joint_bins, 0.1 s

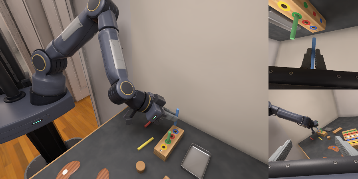R joints 5 22 -5 129 87 67 43, 405 -47 262, 30 95 -7, 90 -31 -30, 110. L joints 36 41 26 99 60 -59 -55, 559 489 112, 44 69 -57, -86 50 -5, 9. Torso joints 542. Camera 764 167 483, -67 48 -56, 60 80 -3

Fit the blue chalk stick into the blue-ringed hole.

128 128 128 128 128 128 128 255 127 131 127 125 128 129 125 0 128
